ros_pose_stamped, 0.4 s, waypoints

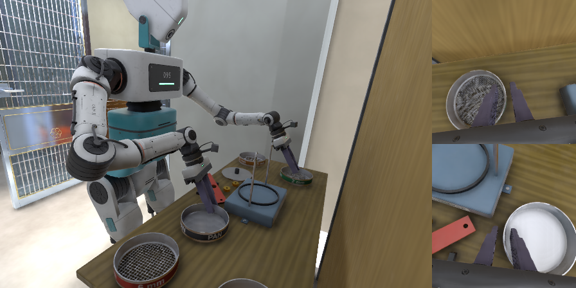R 422 -123 789, 43 3 -90, 6 -100 0, 27. L 669 263 841, 56 -6 -83, -12 -99 0, 26. Base. Camera 657 -741 1224, -34 89 -30, 92 38 7
right_pose: {position: {x: 0.4225, y: -0.1228, z: 0.7893}, orientation: {x: -0.974, y: -0.030, z: -0.223, w: 0.007}}
right_gripper: {position: 0.0267}
left_pose: {position: {x: 0.6692, y: 0.2625, z: 0.8413}, orientation: {x: 0.954, y: -0.055, z: 0.293, w: 0.017}}
left_gripper: {position: 0.0259}
base: {forward: 0.0000, left: 0.0000, turn_left: 0.000}

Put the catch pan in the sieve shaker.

right_pose: {position: {x: 0.4246, y: -0.1229, z: 0.7894}, orientation: {x: -0.974, y: -0.030, z: -0.223, w: 0.007}}
left_pose: {position: {x: 0.6692, y: 0.2626, z: 0.8412}, orientation: {x: 0.954, y: -0.055, z: 0.293, w: 0.017}}
base: {forward: 0.0001, left: -0.0001, turn_left: 0.000}
